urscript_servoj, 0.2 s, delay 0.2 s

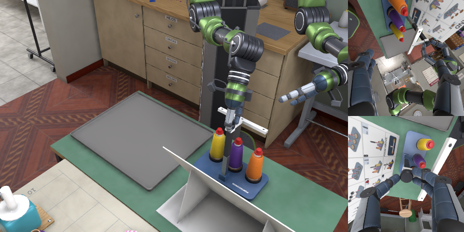R joints -16 31 74 -24 -73 -143, 690 -91 1092, -1 0 -100, -93 36 1, 25, tips 0 -21 144, 12 21 146, -12 21 146. L joints 9 21 77 80 -76 136, 626 90 1140, -7 -78 -62, 70 -48 53, 126, tips 0 75 145, 12 -74 147, -12 -74 147. Torso joints 826. Base. Camera 1503 -257 1787, -77 -1 -63, -1 100 0
servoj([-0.2784, 0.5358, 1.2984, -0.4163, -1.2787, -2.4932]) # right
rq_move(204) # right
set_thumb([0.000, -0.021, 0.144]) # right
set_index([0.012, 0.021, 0.146]) # right
set_middle([-0.012, 0.021, 0.146]) # right
servoj([0.1511, 0.3698, 1.3382, 1.3994, -1.3342, 2.3740]) # left
rq_move(0) # left
set_thumb([0.000, 0.075, 0.145]) # left
set_index([0.012, -0.074, 0.147]) # left
set_middle([-0.012, -0.074, 0.147]) # left
set_torso([0.826])
set_base([0.000, 0.000, 0.0000])

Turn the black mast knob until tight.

servoj([-0.2321, 0.4953, 1.3638, -0.1406, -1.1695, -2.9323]) # right
rq_move(200) # right
set_thumb([0.000, -0.022, 0.145]) # right
set_index([0.012, 0.022, 0.146]) # right
set_base([0.000, 0.000, -0.0002])
